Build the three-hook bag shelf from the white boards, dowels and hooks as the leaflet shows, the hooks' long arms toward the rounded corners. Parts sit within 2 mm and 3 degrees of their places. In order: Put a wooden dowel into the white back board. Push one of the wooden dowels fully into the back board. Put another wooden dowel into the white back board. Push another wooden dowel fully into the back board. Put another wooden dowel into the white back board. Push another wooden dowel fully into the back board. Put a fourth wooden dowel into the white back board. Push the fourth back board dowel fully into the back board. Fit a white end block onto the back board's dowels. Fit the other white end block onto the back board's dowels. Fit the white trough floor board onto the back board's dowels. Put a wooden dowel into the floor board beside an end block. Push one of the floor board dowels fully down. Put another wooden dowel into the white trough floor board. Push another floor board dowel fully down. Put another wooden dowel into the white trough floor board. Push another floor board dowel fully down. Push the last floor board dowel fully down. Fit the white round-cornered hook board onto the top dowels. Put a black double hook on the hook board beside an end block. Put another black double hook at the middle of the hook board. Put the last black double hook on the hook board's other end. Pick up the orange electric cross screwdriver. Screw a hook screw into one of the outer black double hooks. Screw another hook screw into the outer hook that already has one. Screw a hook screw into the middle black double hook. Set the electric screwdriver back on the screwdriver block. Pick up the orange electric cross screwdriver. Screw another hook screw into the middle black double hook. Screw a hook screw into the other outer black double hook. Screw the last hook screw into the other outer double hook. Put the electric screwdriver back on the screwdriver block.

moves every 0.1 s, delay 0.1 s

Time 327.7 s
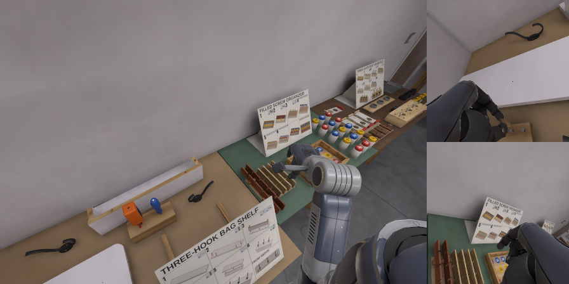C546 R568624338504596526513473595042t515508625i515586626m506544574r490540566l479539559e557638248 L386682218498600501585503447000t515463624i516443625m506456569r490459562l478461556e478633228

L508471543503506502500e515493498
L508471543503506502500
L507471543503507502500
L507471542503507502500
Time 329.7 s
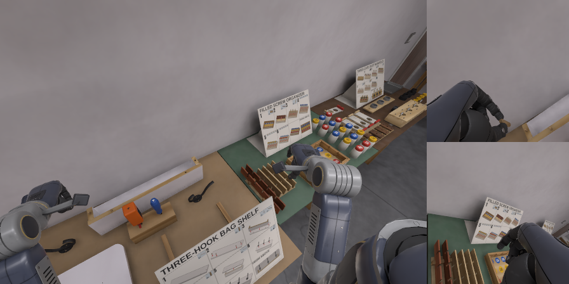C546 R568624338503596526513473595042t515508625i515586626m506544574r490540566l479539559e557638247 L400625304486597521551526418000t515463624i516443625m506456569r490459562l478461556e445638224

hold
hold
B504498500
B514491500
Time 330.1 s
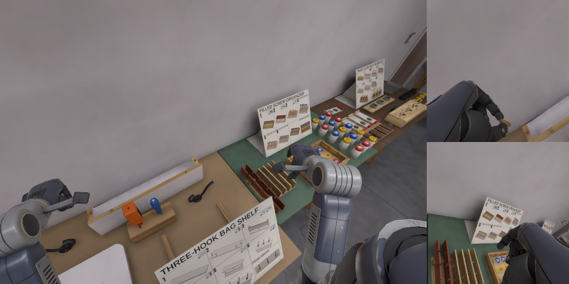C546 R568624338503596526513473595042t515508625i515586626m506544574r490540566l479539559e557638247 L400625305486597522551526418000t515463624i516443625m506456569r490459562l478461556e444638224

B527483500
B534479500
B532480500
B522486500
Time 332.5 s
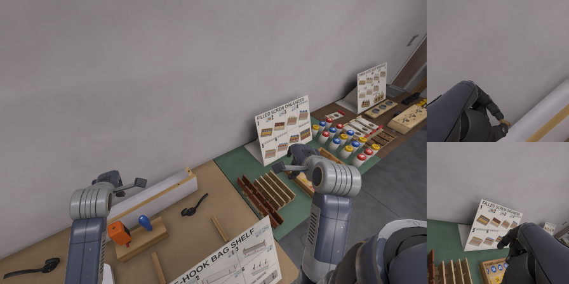C546 R568624338503596526513473595042t515508625i515586626m506544574r490540566l479539559e557638247 L426645325492599513543515411000t516463624i516443625m506456569r490459562l478461556e442637227

L535526526497504498500
L535526525497504498500
L535525525497505498500e484492528
L535525526497505498500
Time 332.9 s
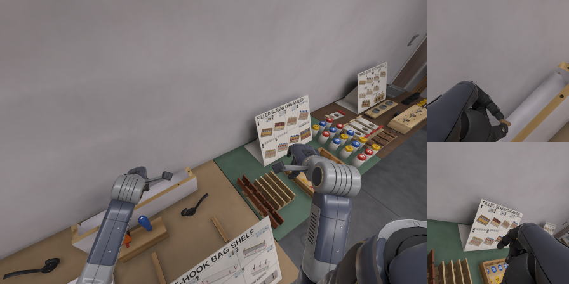C546 R568624338503596526513473595042t515508625i515586626m506544574r490540566l479539559e557638247 L441657337496600508538509408000t516463624i516443625m506456569r490459562l478461556e436636235

L534525526497504498500
L534524525497504498500
L530521522497503498500
L524517517498503498500
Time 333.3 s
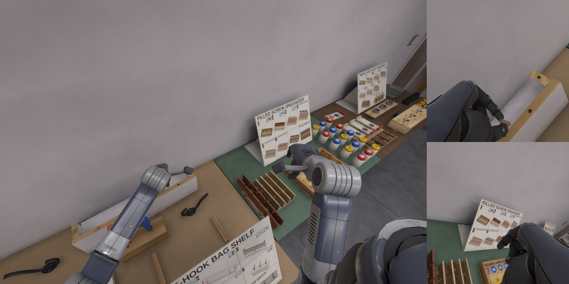C546 R568624338504596526513473595042t515508625i515586626m506544574r490540566l479539559e557638247 L456668348498600502532502405000t516463624i516443625m506456569r490459562l478461556e432631249

L516511511
L509506506500501499500
L504502502
hold
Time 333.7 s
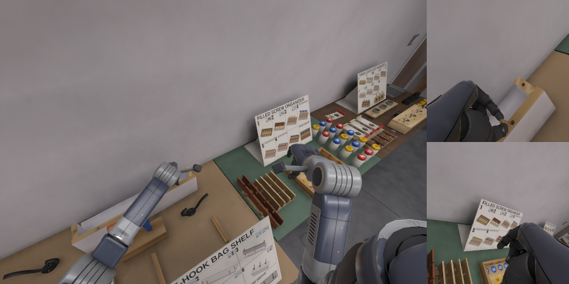C546 R568624338503596526513473595042t515508625i515586626m506544574r490540566l479539559e556638247 L463673353500600500530500404000t516463624i516443625m506456569r490459562l478461556e433628257

hold
hold
hold
R500499499 L499504500
L499508502
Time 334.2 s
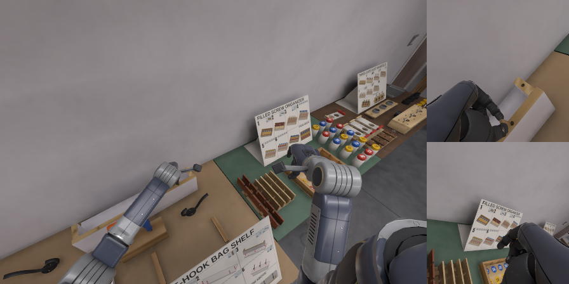C546 R568624338503596526513473595042t515508625i515586626m506544574r490540566l479539559e557638247 L463673353500600500530500404000t516463624i516443625m506456569r490459562l478461556e433628257

L499508502
L499506501
L499505500
L500504499
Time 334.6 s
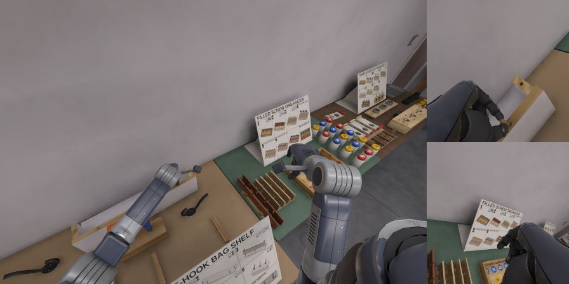C546 R568624338503596526513474595042t515508625i515586626m506544574r490540566l479539559e557638247 L462676354500600500530500404000t516463624i516443625m506456569r490459562l478461556e434628258

L500503498
hold
hold
hold
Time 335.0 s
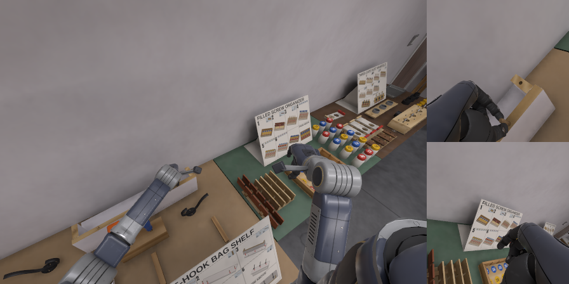C546 R568624338503596526513473595042t515508625i515586626m506544574r490540566l479539559e557638247 L462677354500600501530500404000t516463624i516444625m506456569r490459562l478461556e434628258

Lt500499500i500501500
Lt500499500i500499500
Lt500502500i500499500
Lt500503500i500497500
Lt500505500i499496500
Lt500506500i499494500m500500501r500500501l500500501
Li499496500m500500502r500500502l500500502
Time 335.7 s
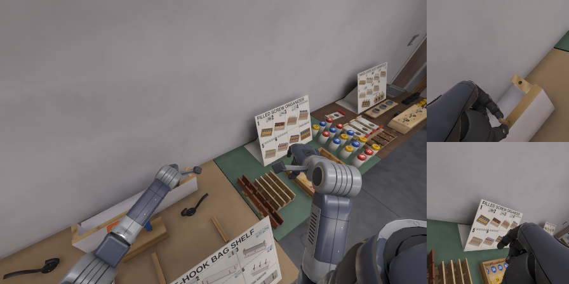C546 R568624338503596526513473595042t515508625i515586626m506544574r490540566l479539559e557638247 L462678354500600500530500404002t515466624i516441625m506456569r490459562l478461556e434628258

Lm500501503
Li500499500m500500502r500500502l501500502
Li500499500m500500502r500500502
Lm500500502
Lm500500502r500500502l500500501
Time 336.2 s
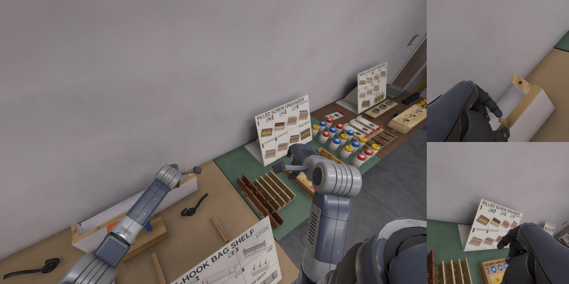C546 R568624338503596526513473595042t515508625i515586626m506544574r490540566l479539559e557638247 L462678354500600500530500404009t515470624i515436625m506457574r490459565l479461559e434628258

hold
L499498499
L499493499
L500485500
L499485504
L498493510
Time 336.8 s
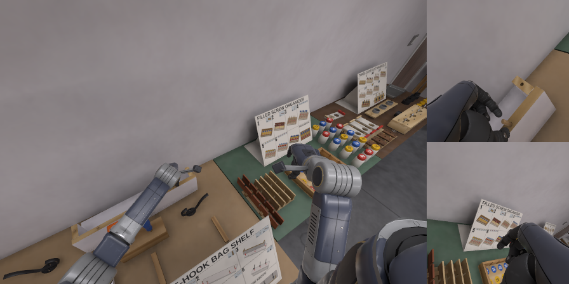C546 R568624338503596526513473595042t515508625i515586626m506544574r490540566l479539559e557638247 L462674354500600501530500404009t515470624i515436625m506457574r490459566l478461560e434628258

L498502510
L500507505
L500509501
L499511498
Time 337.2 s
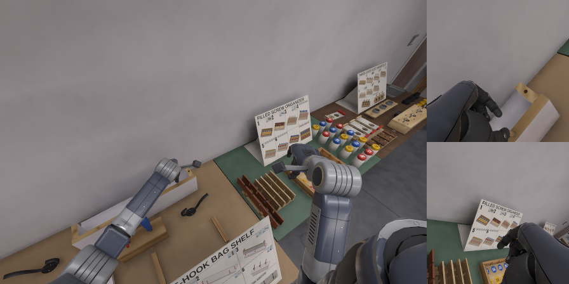C546 R568624338503596526513473595042t515508625i515586626m506544574r490540566l479539559e557638247 L462674358500600500529500404009t515471624i515436625m506457574r490459566l478461560e434626261

L499514498
L499517498
L499519499
L499521499e499501500
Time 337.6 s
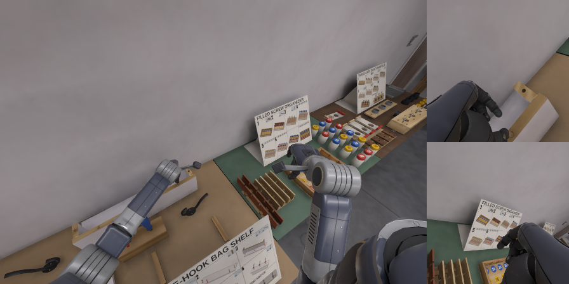C546 R568624338503596527514473595042t515508625i515586626m506544574r490540566l479539559e556638248 L462676360500600501529501404009t514471624i515436625m506457574r490459566l478461560e434626263

L498524498
L497527497t504499501
L497527497
Lt506499501
